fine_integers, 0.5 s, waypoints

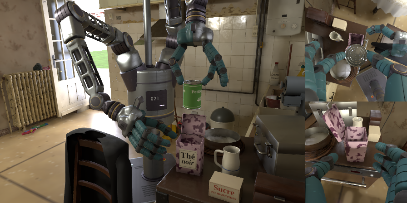R 786 -136 112, 53 72 -44, 81 -59 1, 118, tips 0 -74 232, 37 72 234, 0 72 234, -37 72 234. L 772 -13 366, 34 -19 -92, -48 -88 0, 67, tips 0 49 231, 37 -124 232, 0 -46 234, -37 -124 232. Camera 1630 -404 539, -93 24 -27, 26 97 -3
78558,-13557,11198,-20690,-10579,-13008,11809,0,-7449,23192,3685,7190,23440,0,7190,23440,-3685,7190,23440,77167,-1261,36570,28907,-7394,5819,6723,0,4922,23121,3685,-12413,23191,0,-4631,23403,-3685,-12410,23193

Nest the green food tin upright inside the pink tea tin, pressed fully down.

78545,-13518,11239,-20656,-10594,-12992,11887,0,-7504,23192,3685,7233,23440,0,7233,23440,-3685,7233,23440,81989,-3501,36805,28610,-7872,5996,5261,0,3138,22749,3685,-12419,23185,0,-1985,22759,-3685,-12417,23187
